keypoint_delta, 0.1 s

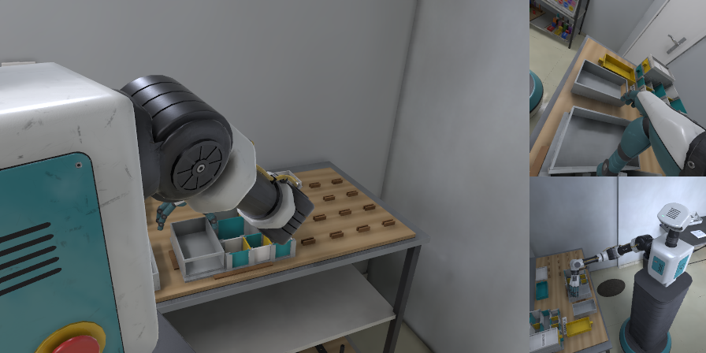R -178 580 861, -1 100 -1, -100 -1 -7, 96, tips 15 -22 118, 21 116 118, 4 117 119, -13 117 115, -28 111 97. Base. Camera 692, 2 44 90, 100 -3 0

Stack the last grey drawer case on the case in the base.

R492499495497501479499500524t500501500m500500499r500500500l500502498 B500500500
